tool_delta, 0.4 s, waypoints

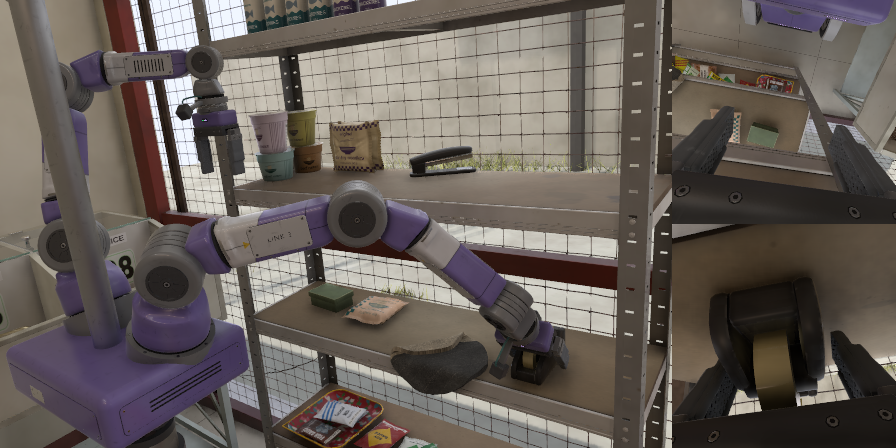R 339 571 978, 42 74 52, -78 0 62, 88. L -268 168 1191, 0 100 0, -78 0 62, 94. Camera 1345, -3 26 97, 99 11 0

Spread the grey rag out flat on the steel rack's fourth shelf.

R524501402498498510500 L500500500
